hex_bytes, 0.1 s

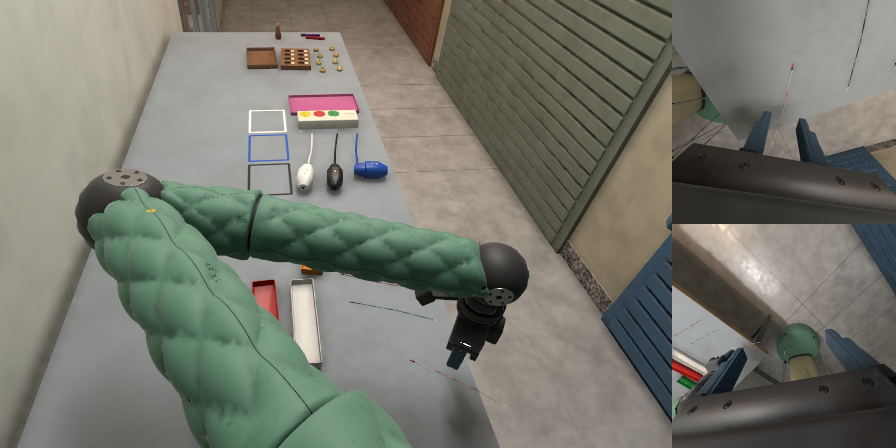R 543 380 407, 0 100 0, 89 0 -45, 110. L 243 660 388, 0 100 0, 44 0 90, 36. Camera 751, 3 69 73, 100 -5 0

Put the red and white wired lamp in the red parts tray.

8008008008008008000007C280C89E800800800DCE
